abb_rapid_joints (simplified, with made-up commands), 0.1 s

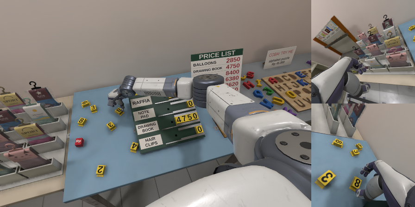R joints 61 29 -82 67 54 -39 25, 677 -134 51, 0 0 -100, 91 40 0, 46, tips 15 16 125, 24 77 126, 7 77 125, -10 40 66, -21 40 59. L joints 64 87 -69 127 54 -67 62, 470 390 264, 0 1 -100, -97 -25 0, 37, tips 15 -20 124, 24 -73 125, 6 -73 125, -10 -41 66, -21 -39 59. Torso joints 808. Base. Head -31 49. Camera 117 -39 695, 56 -33 -76, -51 -86 0
T_ROB_R: MoveAbsJ [60.8,28.7,-82.3,67.1,53.6,-39.1,24.6], v10, fine, tool0;
T_ROB_R: g_MoveTo 45.9;
T_ROB_R: Set_thumb [14.7,16.4,124.7];
T_ROB_R: Set_index [23.7,77.4,125.8];
T_ROB_R: Set_middle [6.5,77.1,125.4];
T_ROB_R: Set_ring [-9.9,40.1,65.9];
T_ROB_R: Set_little [-21.1,39.6,59.2];
T_ROB_L: MoveAbsJ [64.3,87.2,-69.3,126.6,53.7,-66.6,61.6], v10, fine, tool0;
T_ROB_L: g_MoveTo 37.3;
T_ROB_L: Set_thumb [14.7,-20.4,124.2];
T_ROB_L: Set_index [23.7,-72.7,125.0];
T_ROB_L: Set_middle [6.2,-72.8,125.2];
T_ROB_L: Set_ring [-9.9,-40.5,65.9];
T_ROB_L: Set_little [-21.1,-39.3,59.1];
Set_torso [808.3];
Set_base [0.0,0.0,0.0];
Set_head [-30.6,49.4];

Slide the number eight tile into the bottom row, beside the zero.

T_ROB_R: MoveAbsJ [59.6,27.6,-82.4,64.8,53.4,-37.4,23.7], v100, fine, tool0;
T_ROB_R: g_MoveTo 46.2;
T_ROB_R: Set_thumb [14.8,16.2,124.7];
T_ROB_R: Set_index [23.7,77.5,125.8];
T_ROB_R: Set_middle [6.5,77.5,125.4];
T_ROB_R: Set_ring [-9.9,40.1,66.0];
T_ROB_R: Set_little [-20.8,39.6,59.2];
T_ROB_L: g_MoveTo 37.5;
T_ROB_L: Set_thumb [14.9,-20.9,124.2];
T_ROB_L: Set_index [23.7,-72.4,125.0];
T_ROB_L: Set_middle [6.2,-72.5,125.2];
T_ROB_L: Set_ring [-10.0,-40.4,65.1];
T_ROB_L: Set_little [-21.2,-39.4,58.4];
Set_base [0.0,-0.1,0.0];
Set_head [-30.5,49.4];
